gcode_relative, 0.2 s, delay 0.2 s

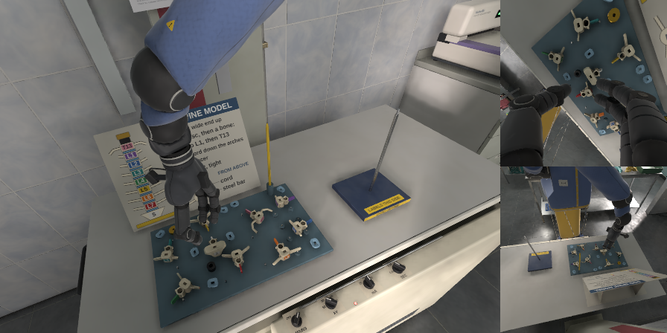R 629 174 143, -14 2 -99, 75 -64 -12, 42, tips 0 -33 177, 15 31 178, -15 31 178. Base. Camera 264 183 616, 69 -27 -67, -44 -89 -9

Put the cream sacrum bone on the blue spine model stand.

G91 G1 X4.6 Y1.3 Z-17.9 A1.8 B0.3 C8.6 S42.2
